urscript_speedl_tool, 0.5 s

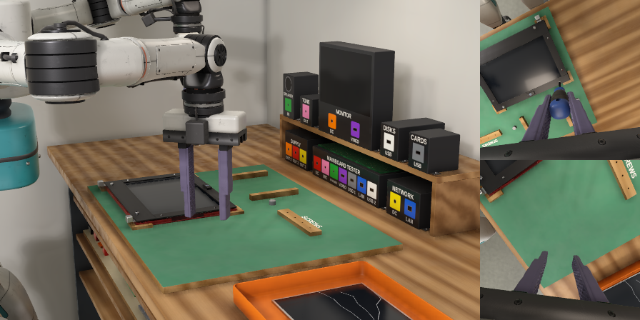R -61 391 1164, 0 100 0, 95 0 -30, 50. L -116 302 1633, 0 100 0, -11 0 99, 31. Base. Camera 489, 0 25 97, 100 2 0

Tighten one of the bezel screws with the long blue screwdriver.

speedl(in_tool([0.000, 0.000, 0.000, 0.00, 0.00, 0.00]), a=5) # right
rq_move(156) # right
speedl(in_tool([0.012, -0.004, -0.043, 0.00, 0.00, -0.45]), a=5) # left
rq_move(254) # left
set_base([0.000, 0.000, 0.000])
